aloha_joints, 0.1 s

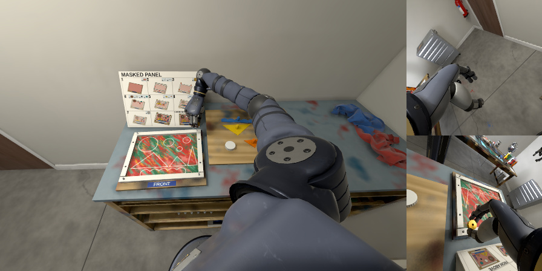R joints 52 55 -45 60 102 -102 -107, 502 -423 972, -1 1 -100, -30 95 1, 20, tips 15 28 124, 23 63 126, 6 63 126, -10 43 57, -22 42 52. L joints 99 69 -84 104 67 -90 64, 542 403 1183, -7 -3 -100, -85 -52 7, 52, tips 15 -13 124, 24 -80 125, 6 -80 125, -10 -40 66, -21 -40 59. Torso joints 788. Base. Head -46 49. Camera 105 -55 1497, 46 -47 -75, -72 -70 0
[1.726, 1.212, -1.459, 1.820, 1.163, -1.571, 1.109, 0.54, 0.015, -0.013, 0.124, 0.024, -0.080, 0.125, 0.006, -0.080, 0.125, -0.010, -0.040, 0.066, -0.021, -0.040, 0.059, 0.911, 0.953, -0.791, 1.045, 1.775, -1.783, -1.859, 0.20, 0.015, 0.028, 0.124, 0.023, 0.063, 0.126, 0.006, 0.063, 0.126, -0.010, 0.043, 0.057, -0.022, 0.042, 0.052, 0.788, 0.000, 0.000, 0.000, -0.802, 0.855]

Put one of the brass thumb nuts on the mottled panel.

[1.726, 1.213, -1.459, 1.821, 1.164, -1.571, 1.110, 0.54, 0.015, -0.013, 0.124, 0.024, -0.081, 0.125, 0.006, -0.080, 0.125, -0.010, -0.040, 0.065, -0.021, -0.040, 0.059, 0.915, 0.903, -0.806, 0.952, 1.732, -1.761, -1.925, 0.05, 0.016, 0.039, 0.121, 0.023, 0.058, 0.124, 0.006, 0.057, 0.124, -0.011, 0.043, 0.057, -0.022, 0.042, 0.051, 0.788, 0.000, 0.000, 0.000, -0.800, 0.855]
